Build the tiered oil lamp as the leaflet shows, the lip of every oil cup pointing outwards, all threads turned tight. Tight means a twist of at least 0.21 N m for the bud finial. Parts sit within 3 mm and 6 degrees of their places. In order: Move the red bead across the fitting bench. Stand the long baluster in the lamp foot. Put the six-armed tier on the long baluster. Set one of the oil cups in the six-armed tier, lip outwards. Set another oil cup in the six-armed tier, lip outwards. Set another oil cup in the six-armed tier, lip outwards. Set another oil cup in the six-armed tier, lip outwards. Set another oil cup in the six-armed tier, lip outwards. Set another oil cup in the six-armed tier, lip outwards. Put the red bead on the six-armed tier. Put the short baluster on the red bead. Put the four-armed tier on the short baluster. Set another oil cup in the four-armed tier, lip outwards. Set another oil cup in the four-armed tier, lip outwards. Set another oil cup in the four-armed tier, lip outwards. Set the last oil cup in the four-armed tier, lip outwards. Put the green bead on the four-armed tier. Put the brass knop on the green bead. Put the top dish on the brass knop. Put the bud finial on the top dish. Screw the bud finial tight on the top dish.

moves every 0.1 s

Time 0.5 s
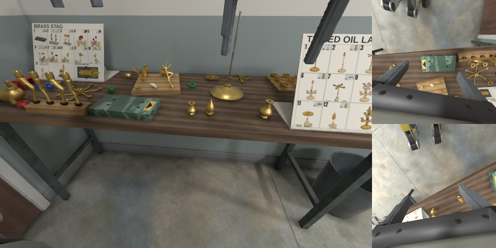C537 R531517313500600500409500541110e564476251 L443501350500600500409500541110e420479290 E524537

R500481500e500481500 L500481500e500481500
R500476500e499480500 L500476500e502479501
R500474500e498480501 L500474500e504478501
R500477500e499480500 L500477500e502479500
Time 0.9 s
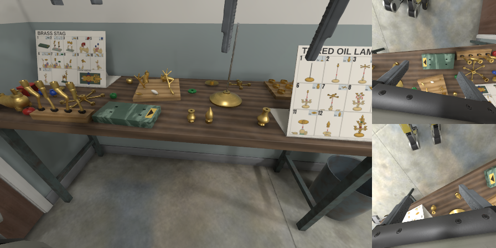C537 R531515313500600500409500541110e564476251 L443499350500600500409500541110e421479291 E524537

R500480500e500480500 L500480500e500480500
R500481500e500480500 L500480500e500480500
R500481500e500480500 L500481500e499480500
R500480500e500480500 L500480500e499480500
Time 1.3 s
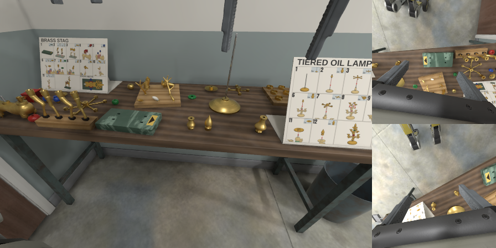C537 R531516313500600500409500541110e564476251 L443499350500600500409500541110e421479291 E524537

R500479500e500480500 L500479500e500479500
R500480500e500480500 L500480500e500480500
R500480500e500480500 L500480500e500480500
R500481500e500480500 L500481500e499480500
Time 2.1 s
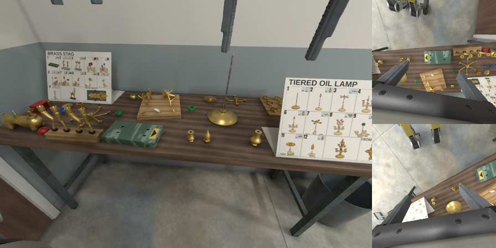C537 R530516313500600500409500541110e564476251 L443499350500600500409500541110e420479291 E524537

R500479500e500480500 L500479500e500479500
R500480500e500479500 L500480500e500479500
R500479500e500479500 L500479500e500479500
R500479500e500479500 L500479500e500479500
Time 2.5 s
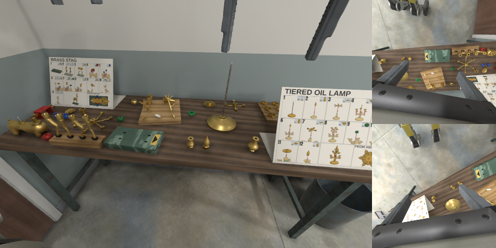C537 R530516313500600500409500541110e564476251 L443499350500600500409500541110e421479291 E524537

R500480500e500479500 L500480500e500479500
R500483500e501480500 L500483500e498480499
R500487500e502481500 L500487500e495483499
R500493500e502488500 L500493500e496490500
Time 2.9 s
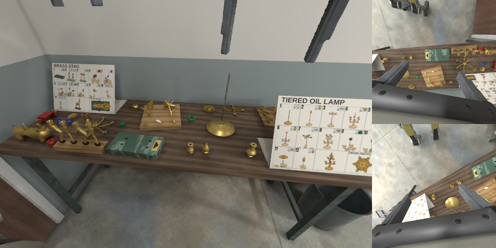C537 R530517313500600500409500541110e564476251 L443500350500600500409500541110e420479291 E524537

hold
hold
hold
L500499500
R500499500
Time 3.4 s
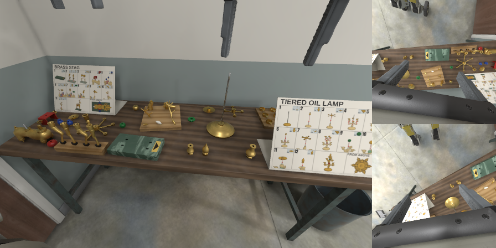C537 R530517313500600500409500541110e565476251 L443501350500600500409500541110e419480291 E524537

E503504
E515519
E530538
E537547
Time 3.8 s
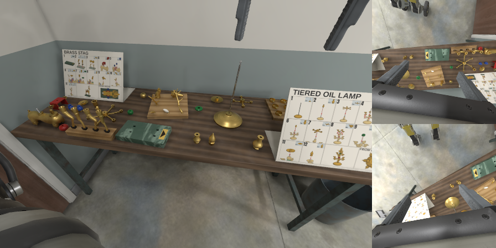C543 R537515311500600500412500547110e566474247 L452499355500600500412500547110e424477297 E529542

E529537
hold
hold
hold
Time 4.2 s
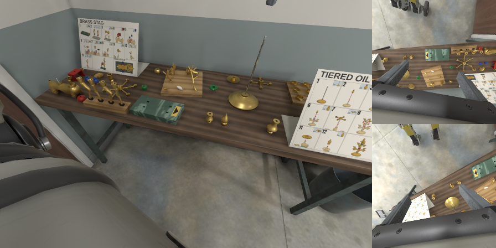C548 R543513309500600500416500554110e567472243 L462497359500600500416500554110e430475304 E533548

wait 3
E498500
E483498
E456495
E427491
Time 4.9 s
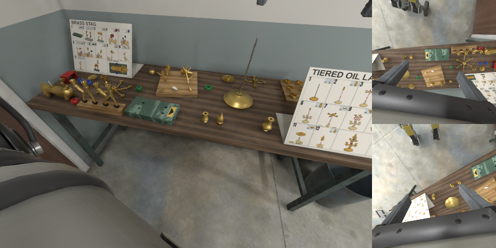C548 R538513312500600500413500548110e566472247 L454497356500600500413500548110e425475299 E529548

E412490
E420490
E447494
hold
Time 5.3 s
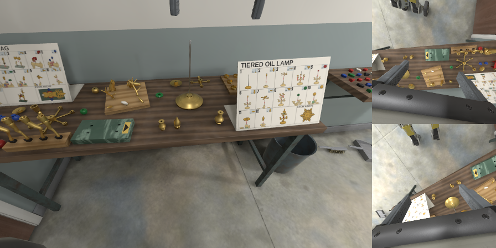C546 R508514319500600500401500517110e557473267 L414498333500600500401500517110e406476270 E510545

hold
hold
hold
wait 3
L499500500
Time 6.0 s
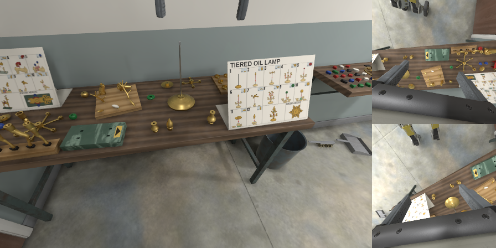C546 R505514319500600500401500513110e555473269 L410498330500600500401500513110e405476267 E508545

L498500500501500500500
L497501499501500499500
L495502499502499499500
L493503499503499498500
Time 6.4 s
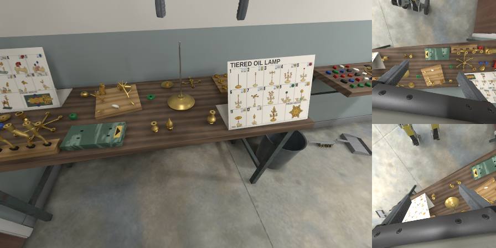C546 R505514319500600500401500513110e555473269 L409498330501600503401501513110e403477265 E508545

L491503499504499498500
L490503499505499498500e486509493
L490504498505499497500e483511492
L489505498506499497500e482512490
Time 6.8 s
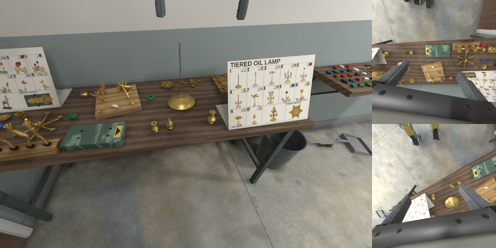C546 R505514319500600500401500513110e555473269 L404500329505599510401504511110e397481262 E508545

L489505499507499497500e482514489
L489505499508499496500e481517489
L489506500510500496500e479520488
L490506501511500495500e479523488
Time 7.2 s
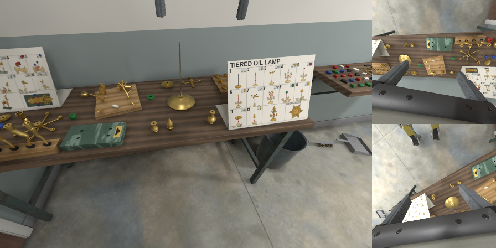C546 R505514319500600500401500513110e555473269 L400502329510597524401508511110e389488257 E508545

L491505501512499495500e479525489
L492504502513499495500e480527489
L494503502514499494500e480532490
L496502503516500493500
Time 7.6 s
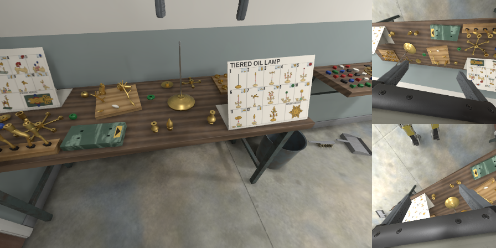C546 R505514319500600500401500513110e555473269 L397504330518588543402514512110e380500252 E508545

L498500504517500492500
L500498504518499492500
L502494503520499492500
L503490503522499491500
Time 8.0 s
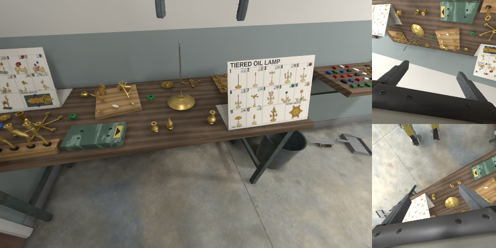C546 R505514319500600500401500513110e555473269 L397502331527569567404521517110e373518250 E508545

L504487502523499490500
L506482501525498489500
L505475503528496488500
L501465507533491488500
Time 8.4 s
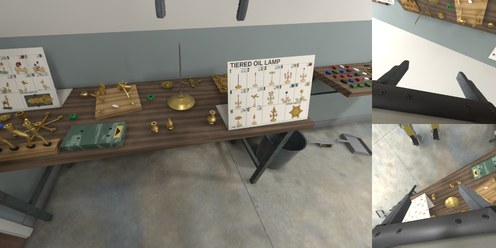C546 R505514319500600500401500513110e555473269 L398493333531532590407529522110e373539254 E508545

L496456512535486490500e509533516
L494450514534484495500e507518514
L496450513531484501500e503504508
L501452510530485506500
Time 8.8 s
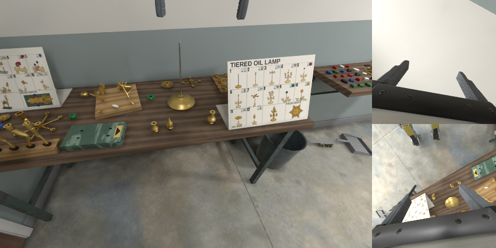C546 R505514319500600500401500513110e555473269 L397472338510483598404524514110e376547259 E508545

L509454505529488511500
L520458501528491516500
L532466498527495520500e496486494
L544475495525499524500e496484493
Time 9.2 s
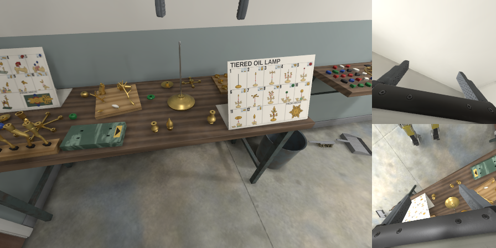C546 R505514319500600500401500513110e555473269 L407455338509446584400495508110e375542258 E508545

L555487494522503528500e497485495
L563501493519506531500e497487495
L569517492515509533500e497486494
L570532492511511535500e497486494
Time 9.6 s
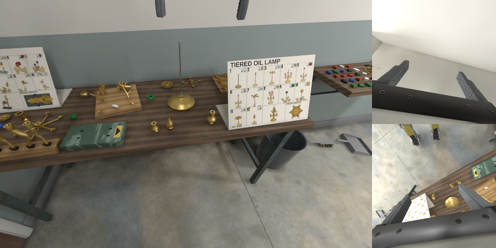C546 R505514319500600500401500513110e555473269 L435457334545439565415448510110e373536256 E508545

L566547492507513537500e498485493
L560562492503514537500
L554578494499513540500e498485492
L541585493496512539500e498485494
